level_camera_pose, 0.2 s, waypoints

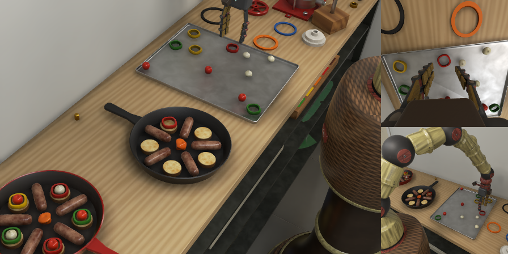R 237 1146 1721, 0 100 -2, 83 -1 -56, 62. Base. Camera 1226, 5 68 73, 100 -7 0
R559786680500600498583499444062 B500500500

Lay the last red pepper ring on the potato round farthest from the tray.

R560789683500600499584499445062
